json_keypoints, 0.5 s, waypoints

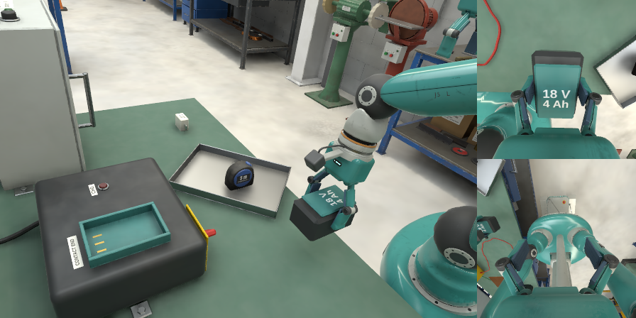R 303 16 382, 0 0 -100, 0 -100 0, 96. L 238 380 128, 0 19 -98, 100 0 0, 70. Camera -67 799 548, 69 -47 -56, -50 -86 10
{"right": {"points": [302.8, 16.4, 502.3, 302.6, 74.4, 382.3, 302.5, -41.6, 382.3]}, "left": {"points": [237.5, 356.6, 245.9, 282.7, 379.5, 128.2, 193.0, 379.8, 128.0]}}

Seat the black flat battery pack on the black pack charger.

{"right": {"points": [303.6, 16.2, 502.3, 303.5, 74.2, 382.3, 303.4, -41.7, 382.3]}, "left": {"points": [266.2, 443.1, 295.7, 303.8, 467.0, 178.1, 228.9, 467.6, 178.1]}}
